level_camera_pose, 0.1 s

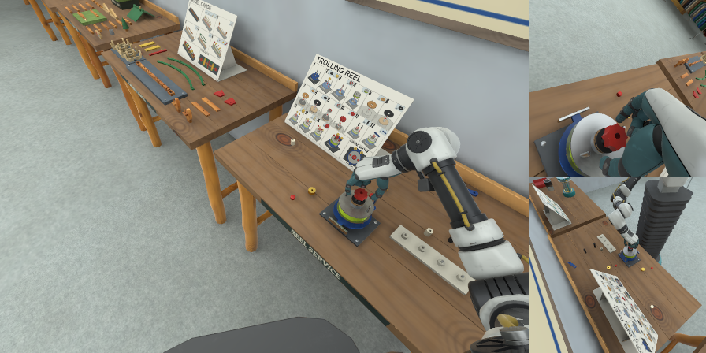R 269 568 426, 1 100 0, -96 1 29, 34, tips 14 13 124, 15 80 126, 7 44 74, -10 39 64, -22 39 57. Base. Camera 1555, 0 76 65, 100 0 0
R567642357501600500404501529034t500500500i500500500m500500500r500500500l500500500 B500500500

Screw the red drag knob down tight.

R567642357500600500400500507035m500500501r500500501l501500502
